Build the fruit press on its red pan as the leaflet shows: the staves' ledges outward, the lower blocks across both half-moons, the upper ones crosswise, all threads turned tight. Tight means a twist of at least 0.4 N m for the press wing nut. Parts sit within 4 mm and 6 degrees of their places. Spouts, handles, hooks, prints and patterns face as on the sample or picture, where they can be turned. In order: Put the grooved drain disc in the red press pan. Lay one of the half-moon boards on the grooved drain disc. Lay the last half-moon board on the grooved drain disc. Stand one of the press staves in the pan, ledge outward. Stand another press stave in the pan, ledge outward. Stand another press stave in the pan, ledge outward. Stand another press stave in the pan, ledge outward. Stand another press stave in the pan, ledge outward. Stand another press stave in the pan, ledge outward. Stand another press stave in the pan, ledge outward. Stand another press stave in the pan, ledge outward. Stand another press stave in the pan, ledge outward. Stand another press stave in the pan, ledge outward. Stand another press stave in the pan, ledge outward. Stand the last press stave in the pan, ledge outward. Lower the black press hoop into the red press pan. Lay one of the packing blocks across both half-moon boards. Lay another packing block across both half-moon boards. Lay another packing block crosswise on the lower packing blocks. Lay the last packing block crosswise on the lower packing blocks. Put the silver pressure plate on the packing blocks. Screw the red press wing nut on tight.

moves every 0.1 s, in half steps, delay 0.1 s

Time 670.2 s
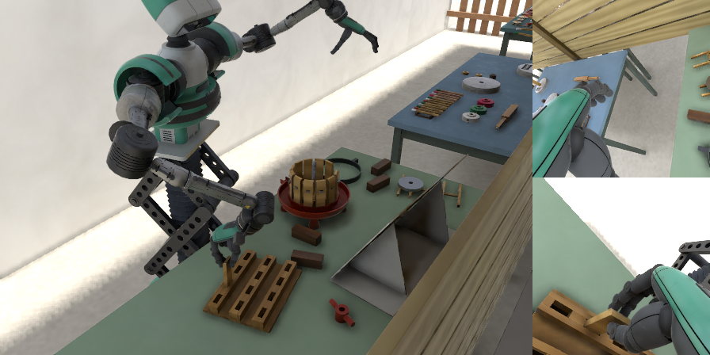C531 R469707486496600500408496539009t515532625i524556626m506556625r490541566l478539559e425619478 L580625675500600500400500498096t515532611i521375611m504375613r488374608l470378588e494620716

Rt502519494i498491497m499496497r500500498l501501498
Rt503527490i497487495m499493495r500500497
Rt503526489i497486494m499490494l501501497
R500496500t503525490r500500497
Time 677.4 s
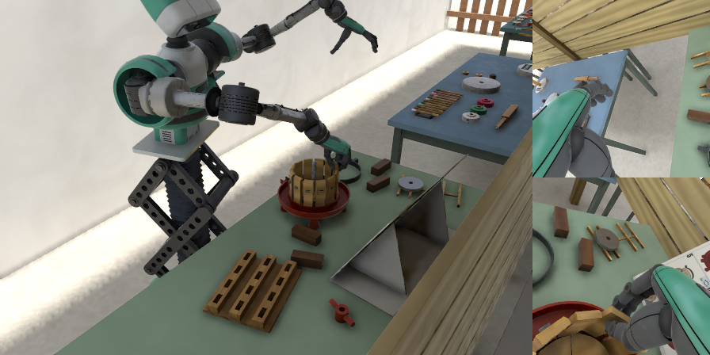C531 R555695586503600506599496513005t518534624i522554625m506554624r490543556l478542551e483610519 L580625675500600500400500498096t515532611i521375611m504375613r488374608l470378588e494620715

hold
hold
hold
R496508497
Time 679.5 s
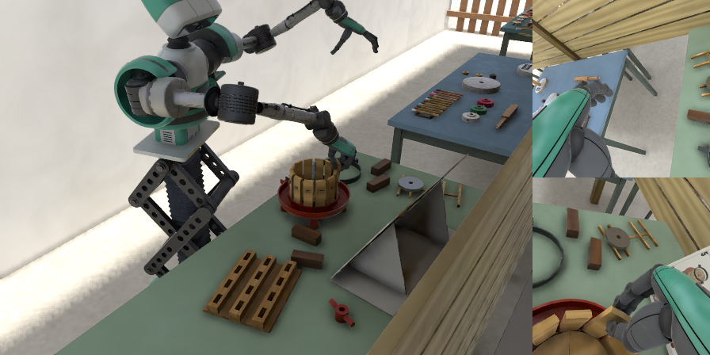C531 R557694584489598515597507521005t518534624i522554626m506555624r490543556l478542551e482609517 L580625675500600500400500498096t515532611i521375611m504375613r488374608l470378588e495620715

R498508498
R501502494
R501500492
R501500494
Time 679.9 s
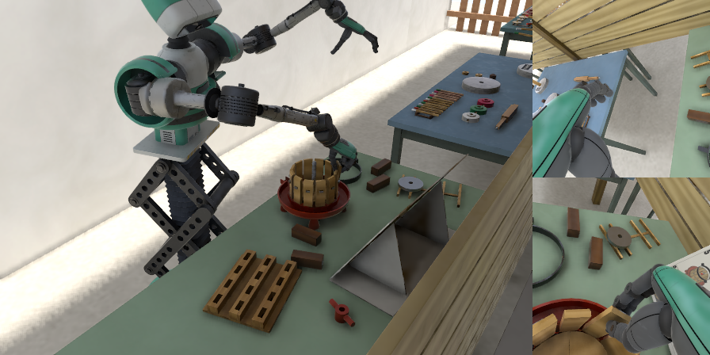C531 R557695583490598515598507521005t518534624i522554626m506555624r490543556l478542551e482610517 L580625675500600500400500498096t515532611i521375611m504375613r488374608l470378588e495620715

R498502498500500498500
R496506501499500496500
R493506505497500491500
R493504507496500487500
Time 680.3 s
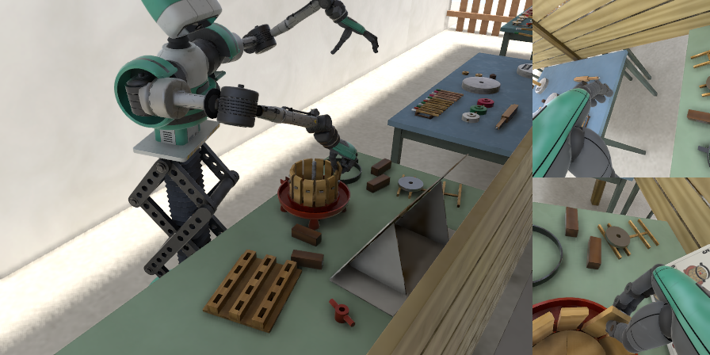C531 R557696583491598515598506521005t518534624i522554626m506555624r490543556l478542551e482610516 L580625675500600500400500498096t515532611i521375611m504375613r488374608l470378588e495620715

R494502509494500487500
R494504509494500489500e503496507
R497506508495500493500e505500509
R497508506494500497500
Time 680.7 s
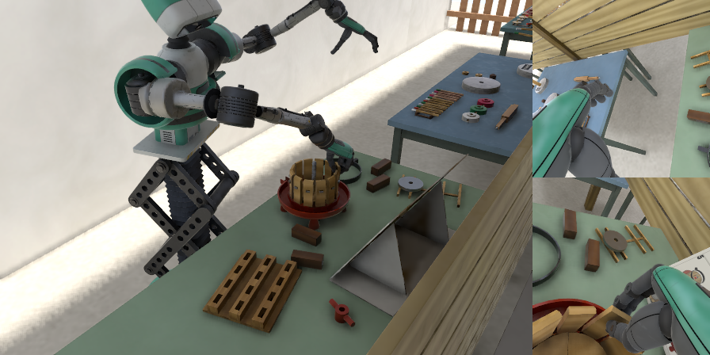C531 R556697584499599511598498521005t518534624i522554626m506555624r490543556l478542551e482610517 L580625675500600500400500498096t515532611i521375611m504375613r488374608l470378588e495620715

R493512505
R493510503494500499500
R494506501
hold
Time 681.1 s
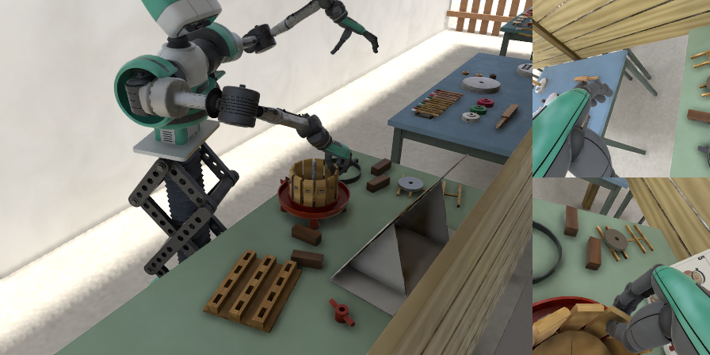C531 R555699585501600508598497521005t518534624i522554626m506555624r490543556l478542551e483611518 L580625675500600500400500498096t515532611i521375611m504375613r488374608l470378588e494620716

R498500500
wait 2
Rt500513496i500493497m500495498
Rt501500500i500499500m500499500
Rt500499500i500501500m500501500
Rt500499500i499502500m500502500
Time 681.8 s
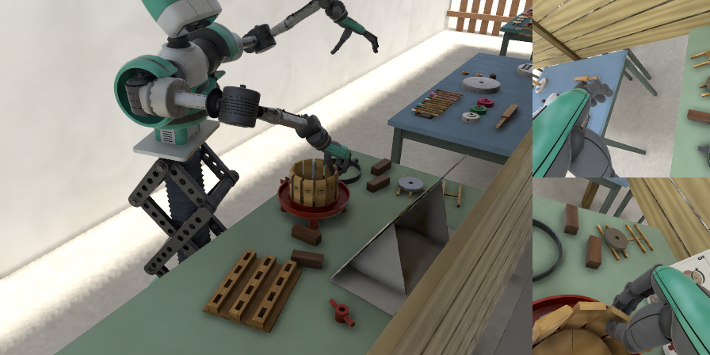C531 R555699585501600507598497521008t518532625i523555626m506555624r490543556l478542551e483611518 L580625675500600500400500498096t515532611i521375611m504375613r488374608l470378588e494620716

Rt499499500i499502500m500503500
Rt499498500i499503500m500503500
Rt498493499i500511499m500509500r500500503l500499503
Rt498492500i501512500m500510501r500499504
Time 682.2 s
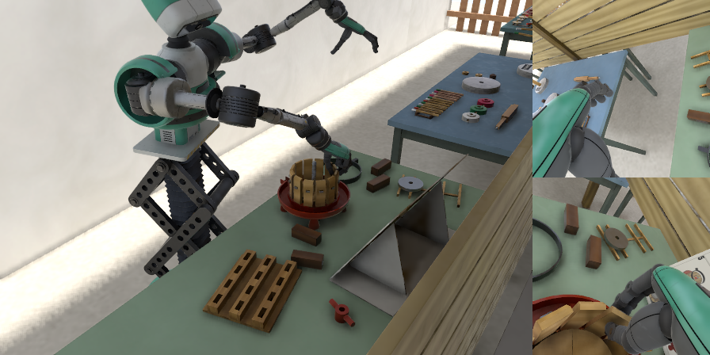C531 R555699585501600507598497521016t517529625i521560626m506560624r490543557l478542552e483611518 L580625675500600500400500498096t515532611i521375611m504375613r488374608l470378588e494620716

Rt498495500i502509500m500509501r500498507l501498506
Rl500499503
Rr500501503l500500503
Rr500500502l500500502
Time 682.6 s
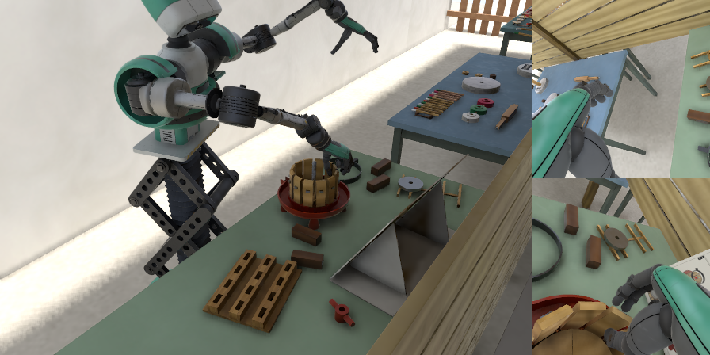C531 R555699585501600507598497521030t516524625i523569626m506569625r490542563l478540557e483611518 L580625675500600500400500498096t515532611i521375611m504375613r488374608l470378588e494620716

R500492500r500500502 L497506495498502500500
R500478500r500499503 L492516487496508499500
R500458500r500499501l501500501 L486532473494516499500
R498444500r500499501 L478550460490522500500
R493436503500494500500e491456492 L472566447486528500500
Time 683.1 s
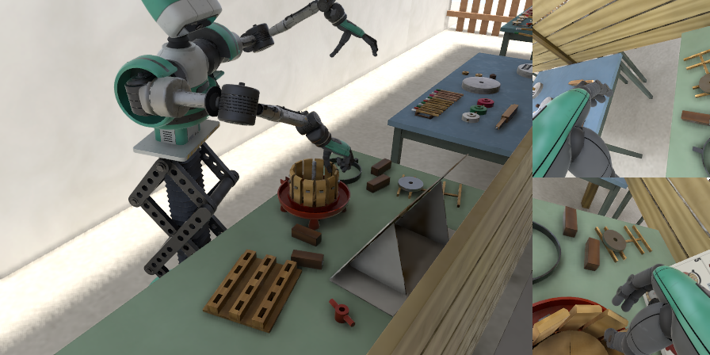C531 R555693585501600507598497521030t516524625i523569626m506569625r490540566l479540559e482607517 L578630671501600497400501505096t515532611i521375611m504375613r488374608l470378588e490619719

R489436504500482500500l500499501e487452490 L470576436484534501500
R483446505498466500500 L469582432481536503500
R475466506498454500500 L469586430481536503500
R472474508498446500500 L469586430481536503500
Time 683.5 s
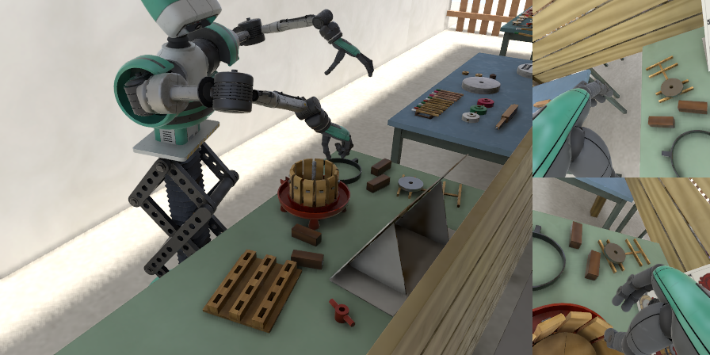C531 R552681586500600506593497537030t516524625i523569626m506569625r490540566l479539560e479599514 L572646658497599486404501529096t515532611i521375611m504375613r488374608l470378588e483613722

R472472510498444500500 L469586430481538505500
R472474510498442498500 L469584430483538507500
R472486510498442498500 L469586430483536507500
R470496507498444500500 L470580434485534508500
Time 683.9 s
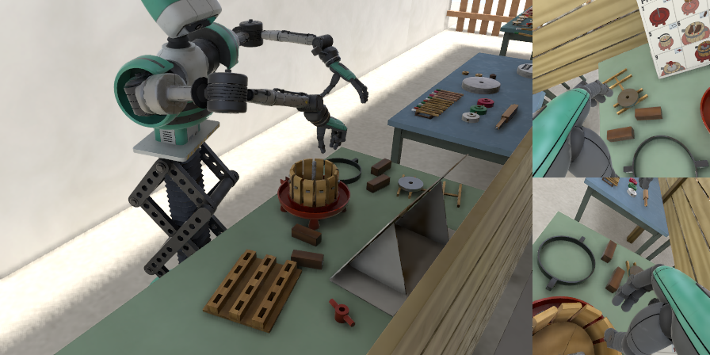C531 R546676588499600505571497570030t516524625i523569626m506569625r490540566l479539560e476602509 L565664643488596476415502553096t515532611i521375611m504375613r488374608l470378588e486621721

R468498509500444500500 L473572441487532508500
R466498509500442498500e497542491 L479558452491526507500
R466500511498442498500e502534500 L485542465493518505500
R468500509498444498500e509530510 L491522480495510503500
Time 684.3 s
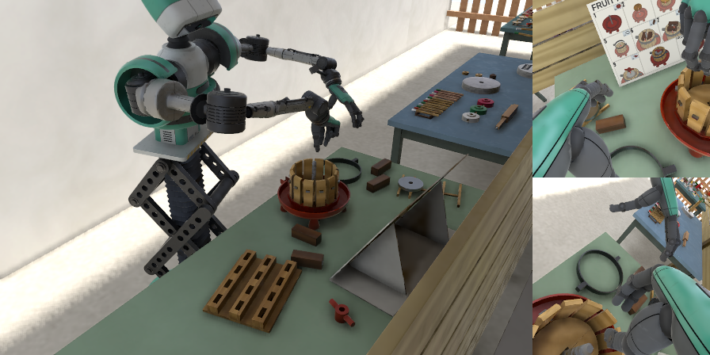C531 R540676590498600504543497590030t516524625i523569626m506569625r490540566l479539560e476609507 L560677632478594472427503568096t515532611i521375611m504375613r488374608l470378588e489631717

R466500511500444498500e507530509 L495508493
R468500509500444498500e512526516
R470500507500444498500e513522520
R473502506500444498500e515518523 L500500500
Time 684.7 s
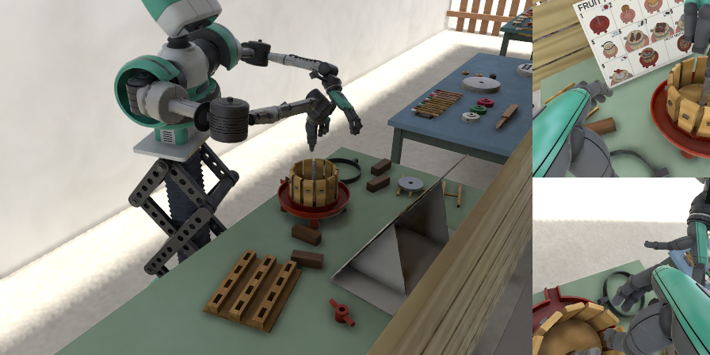C531 R533676592499600503499497600030t516524625i523569626m506569625r490540566l479539560e478616510 L559680630475593471430504572096t515532611i521375611m504375613r488374608l470378588e490635715

R472506508501444496500e514516525
R470514507500444498500e514518527
R468516507500444498500e516514529
R468516507500448498500e516512529
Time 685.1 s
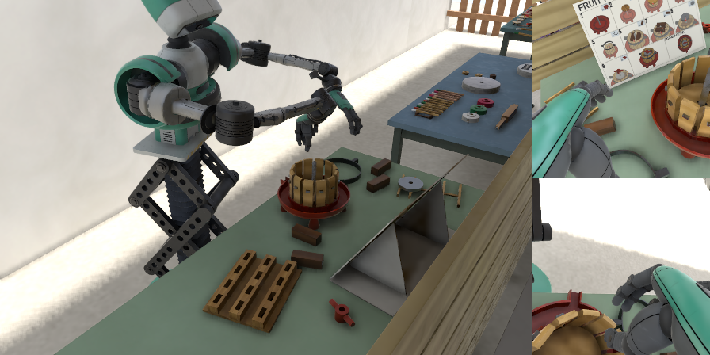C531 R527678593499600504460496591030t516524625i523569626m506569625r490540566l479539560e481620515 L559680630476593471430504572096t515532611i521375611m504375613r488374608l470378588e490635715

R473514506500454498500e514508527
R479510505500462498500
R486510502500474498500
R492504501500486500500
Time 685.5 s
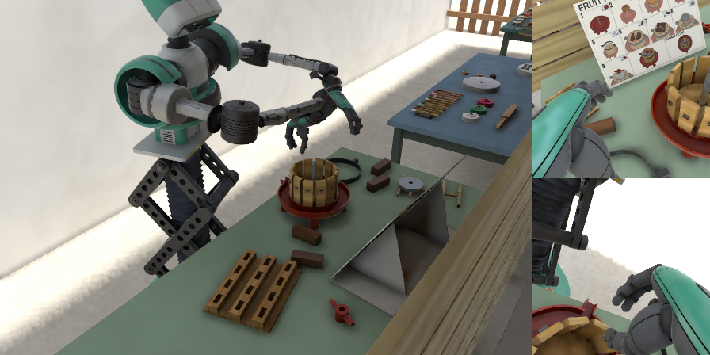C531 R522680594500600504435497576030t516524625i523569626m506569625r490540566l479539560e483621519 L559680630476593471430504572096t515532611i521375611m504375613r488374608l470378588e490635715

R496502501500494500500
R498500502
hold
hold
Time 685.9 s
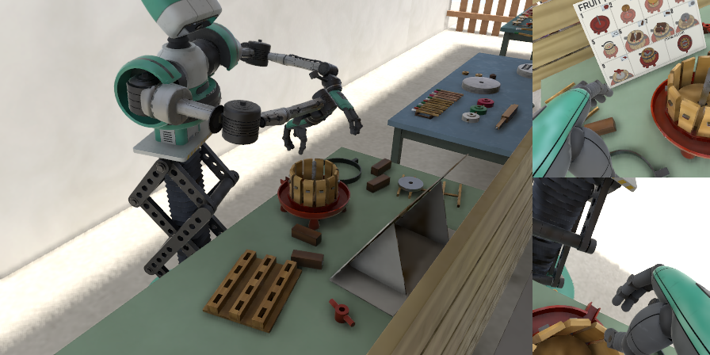C531 R521681594500600504430497572030t516524625i523569626m506569625r490540566l479539560e483621520 L559680630476593471430504572096t515532611i521375611m504375613r488374608l470378588e490635715

Lt500499500i500501501
Lt500496503i501505505m501503502r500509504l500502502
Lt501490508i502509508m502509507r499545507l501518513
Lt498484510i502515510m502514510r501577484l505559514
Lt500485508i502512507m502511508r502571460l508577486
Lt500490504i501510505m501511506r503539453l507559458
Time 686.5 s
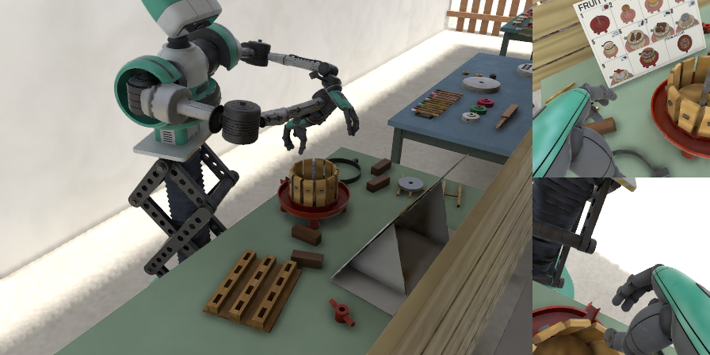C531 R521681594500600504430497572030t516524625i523569626m506569625r490540566l479539560e483621520 L559680630476593471430504572096t515523619i523384619m505383619r487421614l472402603e490635715

Lt501495502r501510472
hold
Lr500500497
Ll501500498 B501502500
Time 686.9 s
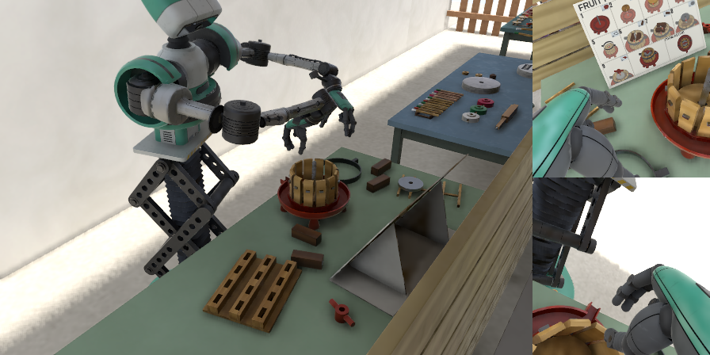C531 R521681594500600504430497572030t516524625i523569626m506569625r490540566l479539560e483621520 L559680630476593471430504572096t515513623i524393624m506393625r490460568l478461561e490635715

B504511500
Ll500500499 B510525499
B516539499
B521549499
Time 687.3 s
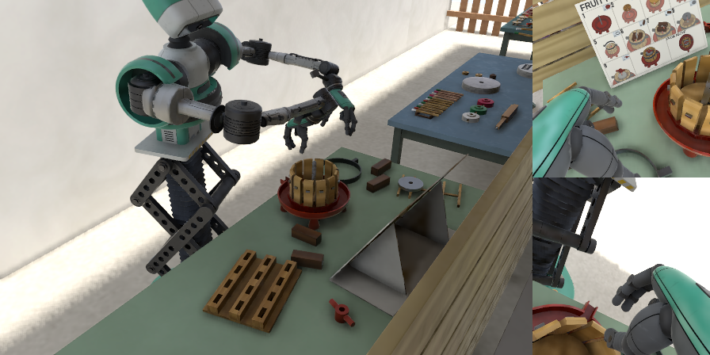C531 R523681597500600505431497572030t516524625i523569626m506569625r490540566l479539560e486621523 L561679632476593472430504572096t515512623i524394624m506394625r490460567l479461560e493635719

B523554499
B523554498
B520549499
B516540499
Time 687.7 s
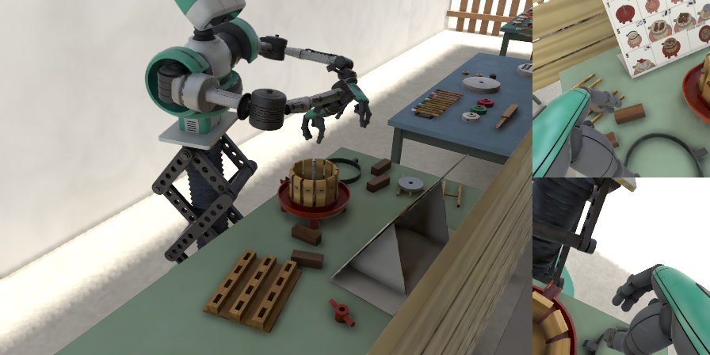C531 R542681618500600504431497572030t516524625i523569626m506569625r490540566l479539560e505621545 L580680653475592471431504572096t515512623i524394624m506394625r490460567l478461560e513635740

B511527499
B505513499
hold
hold
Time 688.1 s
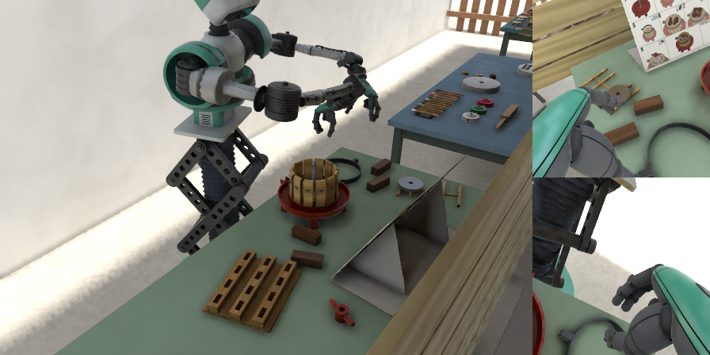C531 R549681626499600504431497572030t516524625i523569626m506569625r490540566l479539560e510621551 L587680661475592471431504572096t515512623i524394624m506394625r490460567l478461560e518635746

hold
hold
hold
hold
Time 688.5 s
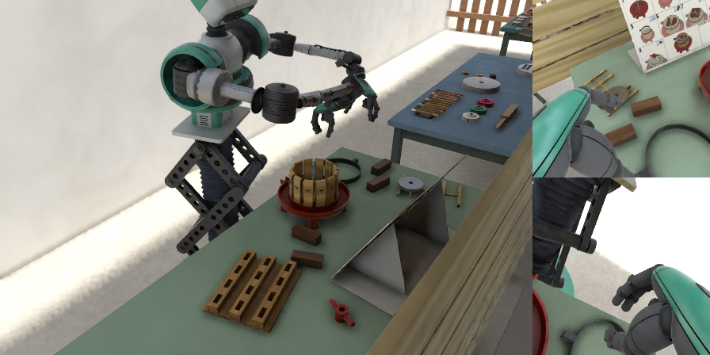C531 R547681624500600504431497572030t516524625i523569626m506569625r490540566l479539560e509621550 L586679659475593472431504572096t515512623i524394624m506394625r490460567l478461560e518635746

hold
hold
R498512498t499499500i500502500m500502500 L498512498t500498500i500506501m500503500
R500528500t499495500i500506500m500506500 L500528500t500493501i500512501m500509500
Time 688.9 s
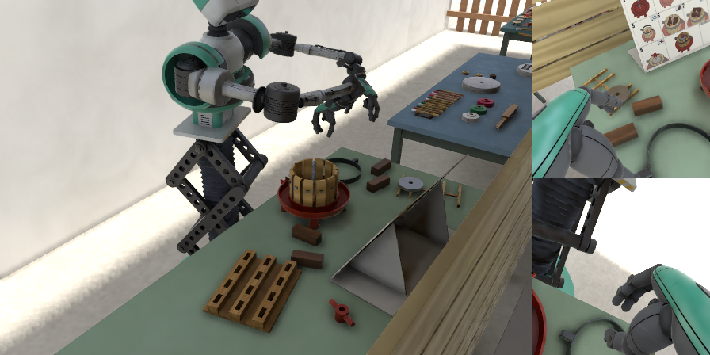C531 R548681625500600504431497572030t516524625i523569626m506569625r490540566l479539560e510622551 L586680660475593472431504572096t515512623i524394624m506394625r490460567l478461560e518635746

R502550500 L500550502t500487501i500515501m500513500
R502566500t500496500 L500564502t500486501i500513500m500513500
R500584498e500536514 L498582502i500513500m500513500
R500594498e499538520 L496594501i500512500m500512500
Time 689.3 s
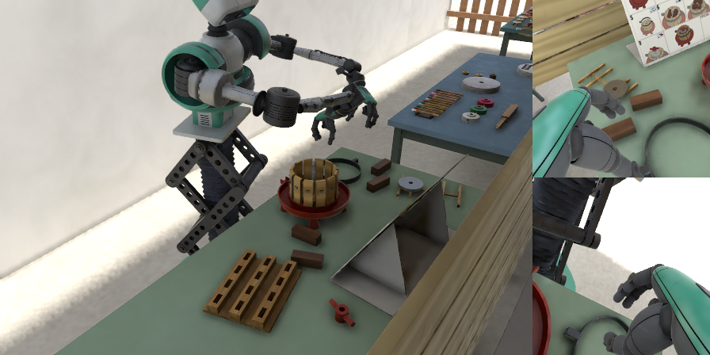C531 R548693625500600504431497572040t515519625i523575626m506575625r490540566l479539560e509628553 L586691660475593471431504572073t515498627i524412625m506408625r490460567l478461560e517640744

R502598498500500498500e498544524 L496600501t500497498i500512500m500512500
R502596500e497546528 L498596502t500492499i500505500m500511500
R500588500 L498588502t500488500i500504500m500505500
R500572500 L500570502t500493500i500501500m500501500
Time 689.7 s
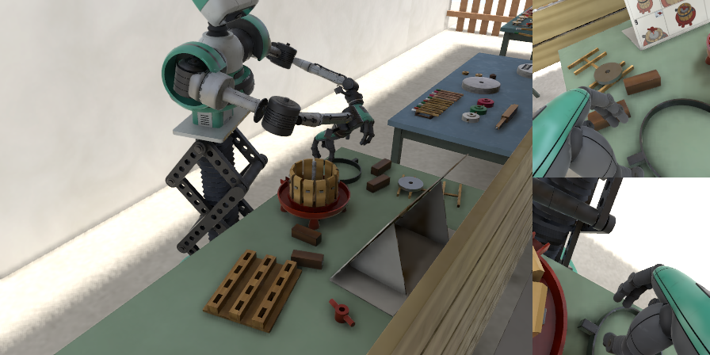C531 R548713625500600504431497572041t515519625i523575626m506575625r490540566l479539560e509638558 L586711660475592471431504572053t515491624i524424625m506423625r490460567l478461560e516649740

R500552498 L498552502t500494500i500505500m500503500r500500499l501500499
R500534498 L498534500t500499500i500501500m500502500l501500500
R500516500 L498516500t500496500
Lt501490499i500503499m500504499l500500499
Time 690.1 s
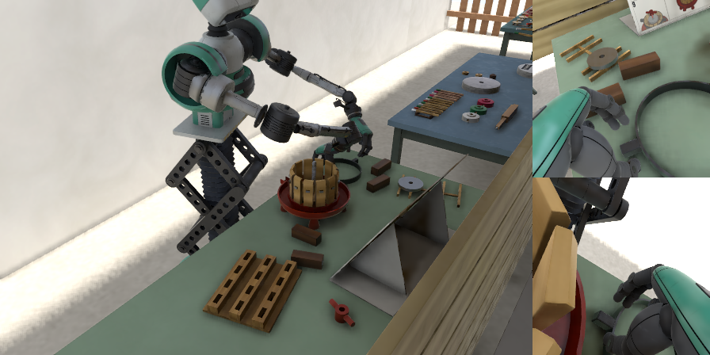C531 R548722624500600505431497572041t515519625i523575626m506575625r490540566l479539560e508642561 L586721660475592471431504572043t515485624i524427625m506425625r490460566l479461559e516652737

Lt500498500i500499500m500500501l500499500
Lt500496500i500502500m500502500
Lt499503501i500497501m500498501l500500501
Lm500499500
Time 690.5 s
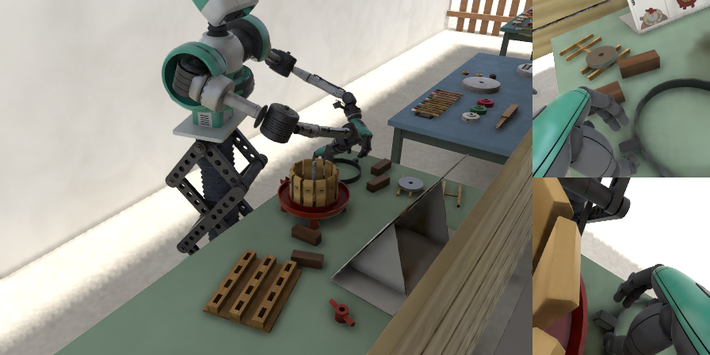C531 R548723624500600504431497572041t515519625i523575626m506575625r490540566l479539560e508642562 L585721660475593471431504572039t515480624i524426626m506426625r490460566l479461560e516653737

L502498500t500502500i500498500
hold
L502498500
hold
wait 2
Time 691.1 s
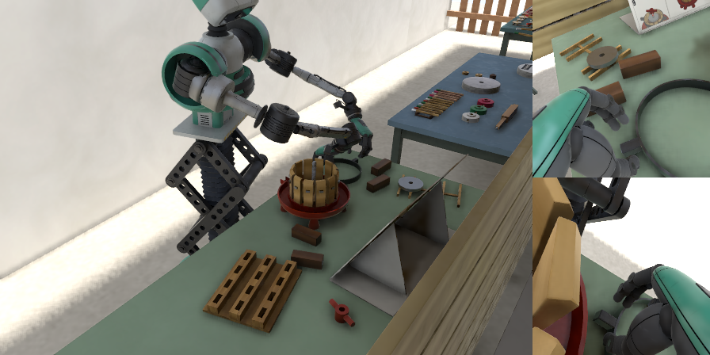C531 R548723624500600504431497572041t515519625i523575626m506575625r490540566l479539560e508642562 L586721661475593471431504572041t515481624i524425625m506426625r490460566l478461560e516653737

R498508502498498500500 L500508498
R495520503 L501520496
R493528503 L501530496502500498500
R496530501 L500532498
R500526502 L500528500
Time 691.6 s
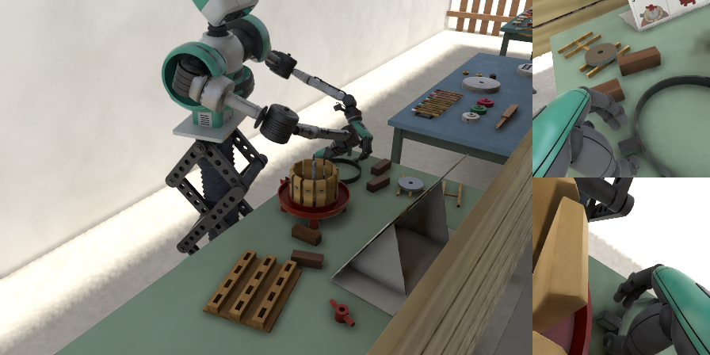C531 R548727625500600504430498571041t515519625i523575626m506575625r490540566l479539560e508645564 L586726660476593472431503572041t515481624i524425625m506426625r490460566l478461560e516655735

R500522500 L500522500
R500512500 L500512500
R500504500
hold
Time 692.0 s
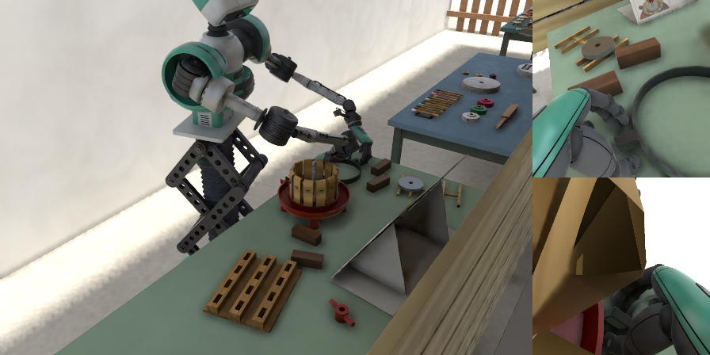C531 R548731625500600504430498572041t515519625i523575626m506575625r490540566l479539560e507646566 L586729660476593472431504572040t515481624i524425625m506426625r490460566l478461560e516657733

Lm500499500
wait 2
Rt500506500i500494500m500495500 Lt500495500i500505500m500504500
hold
Rt500506500i500494500m500495500 Li500505500
Rt500505500i500494500m500495500 Lt500496500i500505500m500504500
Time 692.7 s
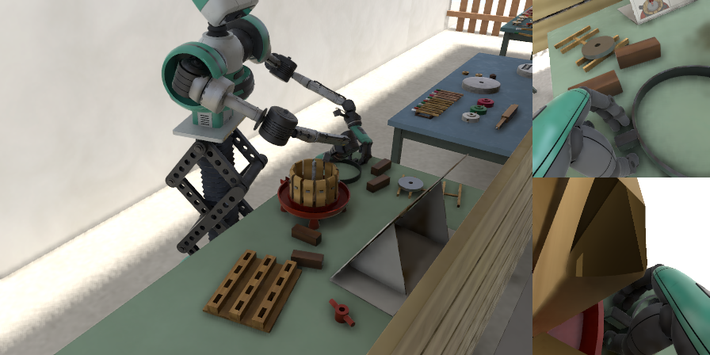C531 R548731625500600504430498572031t515524625i523570626m506571625r490540566l479539560e507646566 L586729660476593472431504572033t515477624i524429625m507428625r490460566l478461560e516657733

Rt500505500i500494500m500495500 L498502500i500505500m500504500
Rt500505500i500493500m500495500 Lt500497500i500505500m500504500
Rt500505500i500493500m500495500 Lt500496500i500505500m499504500
Rt500505500i500493500m500495500 Li500505500m499504501
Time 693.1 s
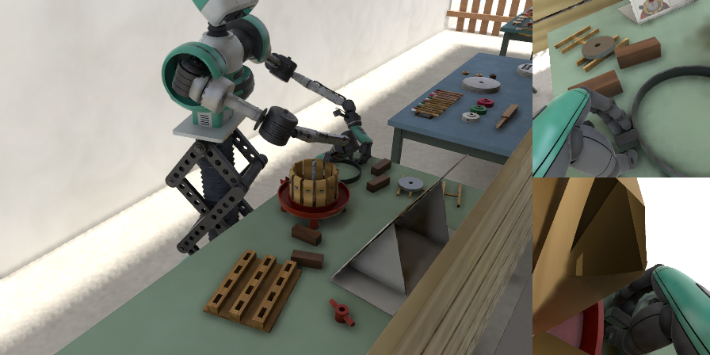C531 R548731625501600504430498572019t515529625i523562626m506565625r490540566l479539560e507646566 L586729660476593472431504572025t515474624i524435625m507432625r490460566l478461560e516657733

Rt500505500i500493500m500495500 Lt500496500i500505500m500504501
Rt500503500i500498499m500495500 Lt500496500i500505500m500504500
Rt500501500m500495500 Lt500496500i500505500m500505500
Rt500501499m500494500 Lt500496500i500505500m500505500
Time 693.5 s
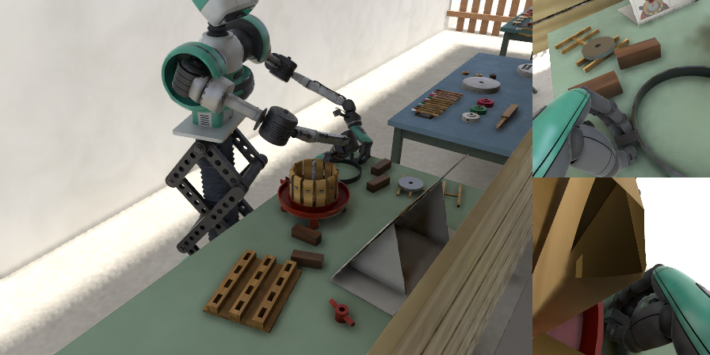C531 R548731625500600504430498572012t515531625i524558626m506559626r490540566l479539560e507646566 L586729660476593472431504572016t515469624i524441626m507435625r490460566l478461560e516657733

Rt500509497i499494498m500497498 Lt500501500i500500499m500505500
Rt502522493i498488497m500493496r500500498l500501498 Lm500505500
Rt503532487i497484495m499488493r500500497l501500497 Lm500505500
Rt504534485i497483493m499486492r500500497l501501497 Lm500505500
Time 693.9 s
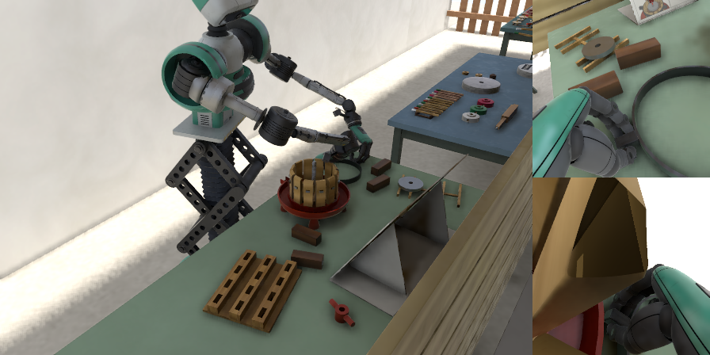C531 R548731625500600504430498572009t515533625i524557626m507558625r490540565l478539559e507646566 L586729660476593472431504572014t515470625i524441625m507440625r490460566l478461560e516657733

Rt504533486r500500497l501501497 Li500499501m499505500
Rr500500497 Lm499506500
Rr500500497l500500498 Lt500492498i499502499m499503498l501500499
Rr500500497l500500498 Lt501480494i498508497m499507496r500499498l501500498
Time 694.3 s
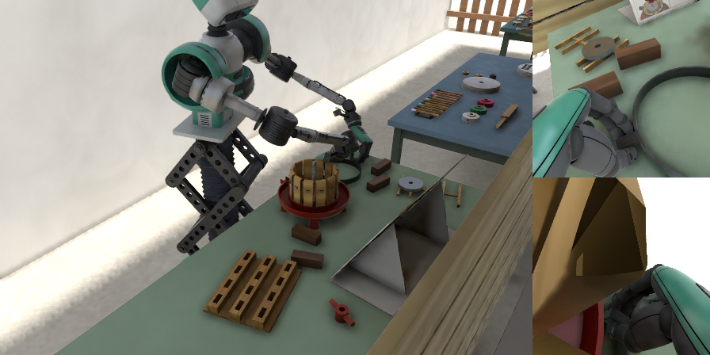C531 R548731625500600504430498572009t516533625i526556626m507557625r490540561l479540555e507646566 L586729660476593472431504572014t515471625i524440626m506444626r490460566l478461560e516657733

Lt503469488i498513495m499511493r500500497l501500497
Rm498487493r500501497l500501498 Lt503470488i498512495m499514493r500500497
Lt503471488i498513495m499515493r500500497l501500497
Lr500500497
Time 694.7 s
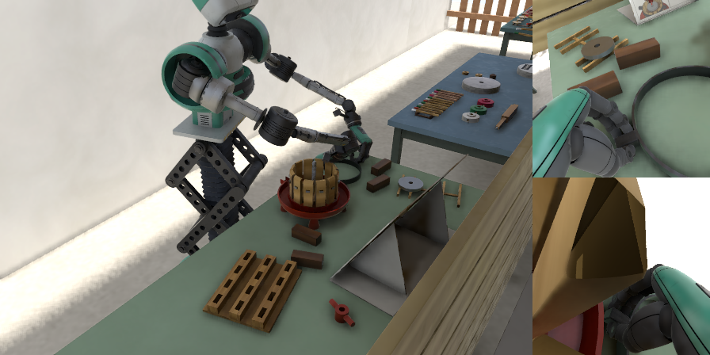C531 R548731625500600503430498572009t516533625i526556626m506557625r490540558l479541553e507646566 L586729660476593472431504572009t515467624i523443625m506443625r490460563l479461557e516657733

Rr500501499l500501498 Ll500500498
Lr500500497l500500498
hold
Rr499501499 Lm500515492r500499497l500499498
hold
